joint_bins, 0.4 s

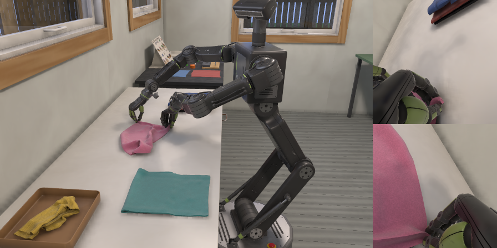R joints 85 42 -123 65 99 -18 0, 620 -309 817, 3 -5 -100, 92 38 1, 0, tips 19 34 124, 21 50 126, 5 43 123, -13 47 122, -28 49 109. L joints 64 -2 -94 76 50 -45 17, 425 -193 816, 9 2 -100, -34 94 -1, 0, tips 16 -50 122, 21 -66 125, 4 -64 125, -13 -59 122, -27 -62 109. Torso joints 449. Base. Camera 536 1527 1534, -10 -92 -38, -99 11 0

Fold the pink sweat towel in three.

133 129 125 133 124 126 134 0 128 128 128 128 128 128 128 128 128 128 128 128 128 128 128 130 130 129 132 128 125 129 0 128 128 128 128 128 128 128 128 128 128 128 128 128 128 128 128 128 128 128
